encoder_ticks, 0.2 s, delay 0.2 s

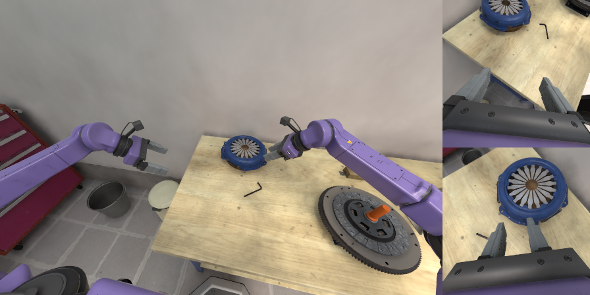R joints 83 47 106 97 75 76 -42, 587 -101 999, 28 54 -79, 91 -40 5, 40. L joints 63 97 123 120 108 69 -66, 456 294 1020, 34 -63 -69, -89 -46 -2, 94. Torso joints 705. Base. Camera 132 16 1426, 72 14 -68, 19 -98 0
2990,2586,3253,3146,2897,2913,1574,40,2770,3149,3444,3414,3274,2830,1301,94,705,0,0,2048

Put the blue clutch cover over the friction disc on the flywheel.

3028,2473,3199,2886,2947,3010,1263,40,2828,2811,3408,3177,3050,2979,1255,94,704,0,0,2048
